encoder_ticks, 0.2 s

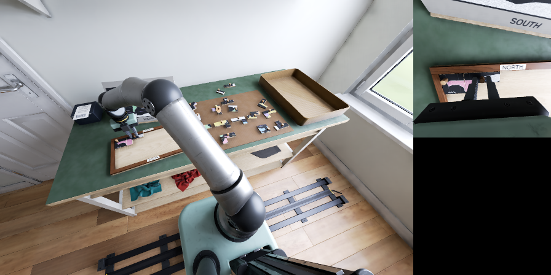R joints -27 48 15 72 -13 62 37, 557 372 41, 0 0 -100, 11 -99 0, 19. Torso joints 468. Base. Camera 3 128 631, 57 -18 -80, -30 -95 0
1742,2597,2224,2867,1899,2749,2470,19,468,0,0,2048

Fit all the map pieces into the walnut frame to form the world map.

1746,2579,2228,2861,1903,2773,2461,28,468,0,0,2048
